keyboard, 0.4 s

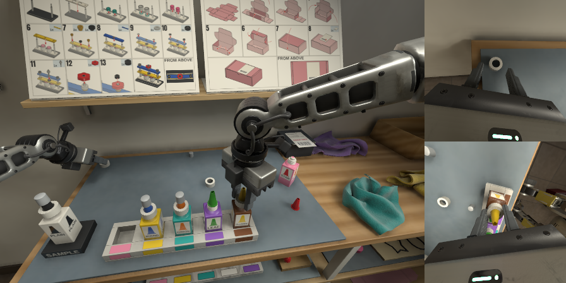R 71 333 279, 0 100 0, 57 0 -82, 33. L -430 401 509, 9 74 66, 99 0 -12, 50. Base. Camera 452, 0 53 85, 100 0 0

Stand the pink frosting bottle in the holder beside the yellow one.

R> x6 L> f1 w2
